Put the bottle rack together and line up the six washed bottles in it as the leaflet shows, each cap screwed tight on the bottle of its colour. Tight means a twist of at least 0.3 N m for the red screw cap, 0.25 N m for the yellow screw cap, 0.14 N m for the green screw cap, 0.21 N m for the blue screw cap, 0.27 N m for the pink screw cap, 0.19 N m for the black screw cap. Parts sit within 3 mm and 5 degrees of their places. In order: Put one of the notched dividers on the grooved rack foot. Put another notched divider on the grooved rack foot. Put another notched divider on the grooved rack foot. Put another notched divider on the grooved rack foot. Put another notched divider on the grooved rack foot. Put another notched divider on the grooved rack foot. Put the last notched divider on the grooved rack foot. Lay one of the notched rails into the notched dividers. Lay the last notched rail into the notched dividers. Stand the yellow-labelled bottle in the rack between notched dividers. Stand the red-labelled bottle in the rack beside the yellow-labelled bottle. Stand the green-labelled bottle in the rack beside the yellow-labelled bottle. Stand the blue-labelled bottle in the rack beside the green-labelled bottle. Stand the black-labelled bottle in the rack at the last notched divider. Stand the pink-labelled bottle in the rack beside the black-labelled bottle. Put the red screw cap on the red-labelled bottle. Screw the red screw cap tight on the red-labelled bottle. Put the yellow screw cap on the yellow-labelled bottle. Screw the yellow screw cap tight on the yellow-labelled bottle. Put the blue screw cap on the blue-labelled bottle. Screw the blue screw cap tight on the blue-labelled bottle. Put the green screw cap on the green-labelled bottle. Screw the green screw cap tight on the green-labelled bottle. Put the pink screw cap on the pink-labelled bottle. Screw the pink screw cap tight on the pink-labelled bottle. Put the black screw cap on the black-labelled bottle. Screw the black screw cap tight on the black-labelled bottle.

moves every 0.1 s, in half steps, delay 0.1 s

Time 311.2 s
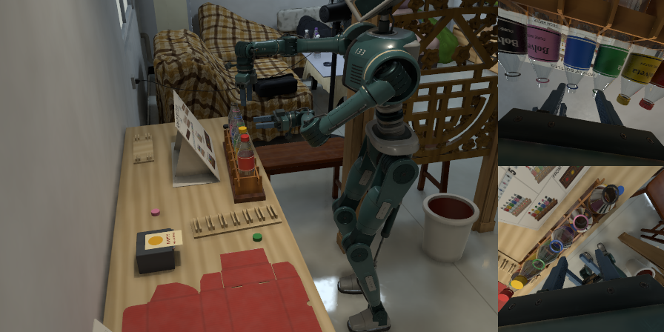C529 R494679709499600500531500595052e541635767 L494691692401500485515500401057e552674627

R520548599500480500500 L478500508
R502544602502478499500
R479538601502478499500
R459534599500478500500
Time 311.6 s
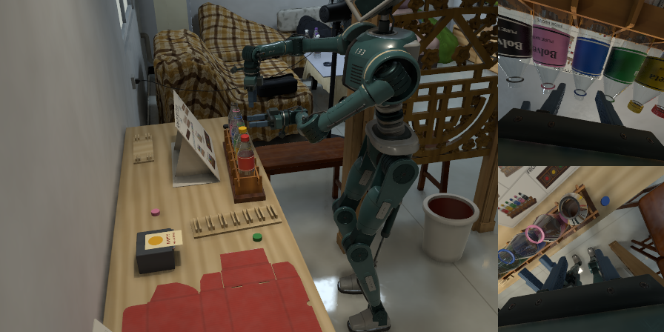C529 R496687728499600500517500599052e551638781 L491691693401500486514500401057e551673628

R446536593499478498500
R439542582500478500500
R445562567500478500500
R454584554501478502500
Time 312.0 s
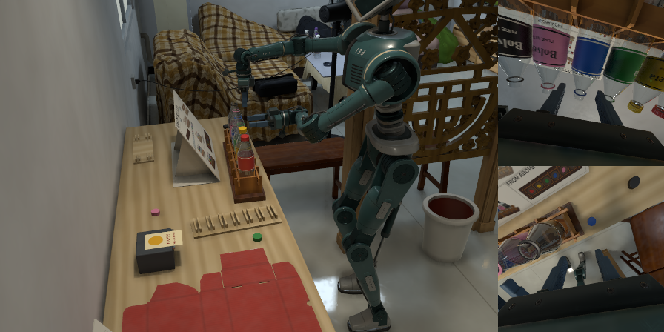C529 R485696747500600500501500600052e552641781 L491691693401500486514500401057e551673628

R468600539501478502500
R477608525501480502500
R485610513500484500500
R491604505500488500500
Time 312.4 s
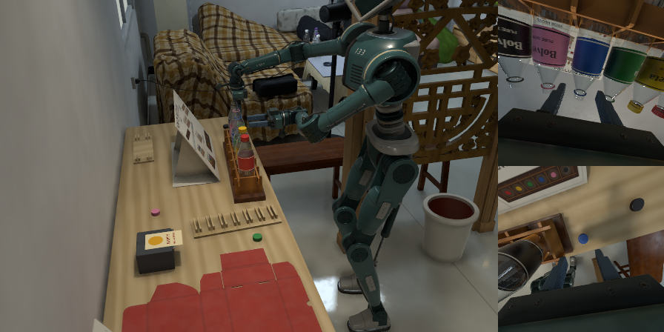C529 R479720755501600500485500599052e549649775 L491691693401500486514500401057e551673628

R496582501500492503500
R499556498
R502528499
R500510497500500500500
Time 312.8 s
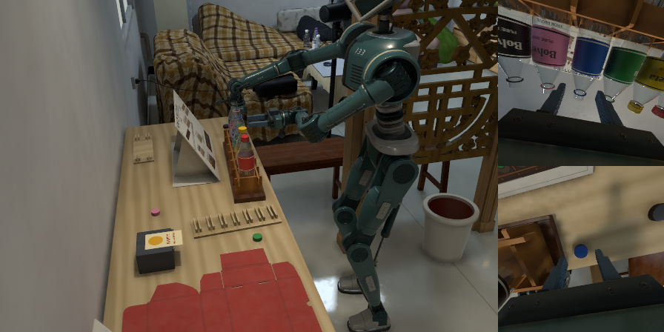C529 R478732755500600500482500598052e549654770 L491691693401500486514500401057e551673628

hold
hold
hold
hold
R504510502
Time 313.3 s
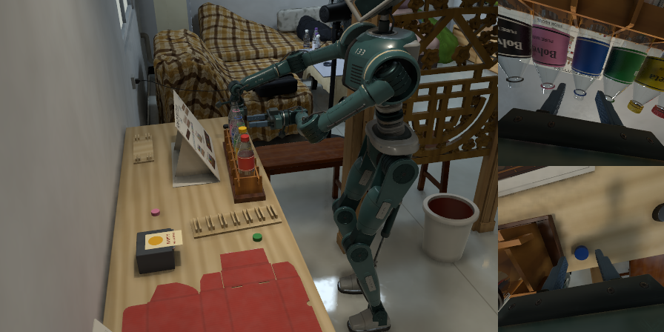C529 R478733755500600500482500598052e548654770 L491691693401500486514500401057e551673628

R510522502
R510534502
R506538500
R504536499
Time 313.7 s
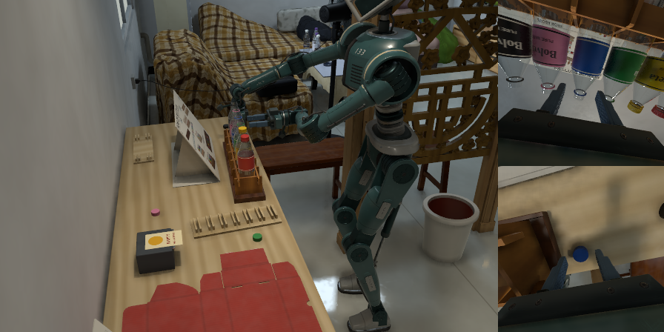C529 R480740756500600500482500598052e549657769 L491691693401500486514500401057e551673628

R502528499
R500516500
R501512502502500499460
R501512502503500500460
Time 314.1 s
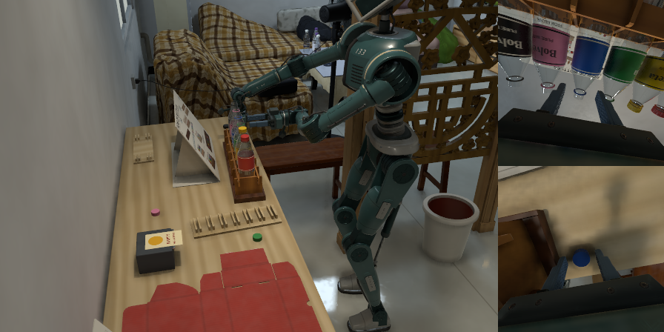C529 R480741755500600499481501598046e549658767 L491691693401500486514500401057e551673628

R501510502503500500460
R503510503504502499460
R503510503504502499467
hold
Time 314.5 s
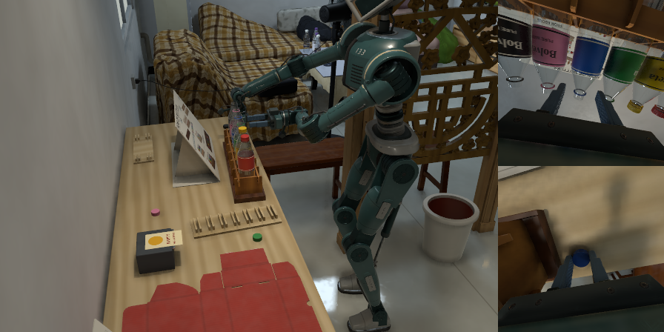C529 R480741755500600498482501598030e549658767 L491691693401500486514500401057e551673628

hold
hold
R500492503504500499504 L483500496500500500497
R500470503504498499500 L468498491
R500436500501488502500 L455496489
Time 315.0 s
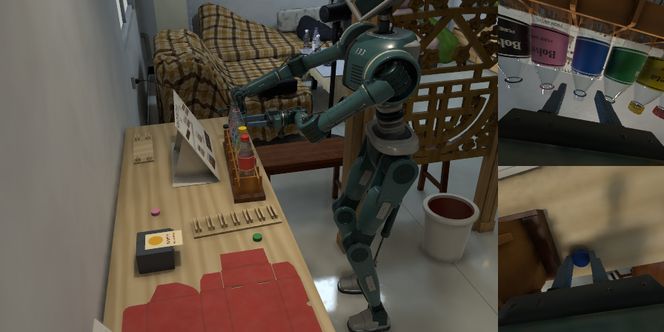C529 R480737756500600500481500598030e549657769 L487691692401500486514500401054e551672628

R503410497500476500500 L454496490
R506398495499456498500 L457498493
R508398491497436497500 L463500495500500500494
R514398485496424498500 L479500497
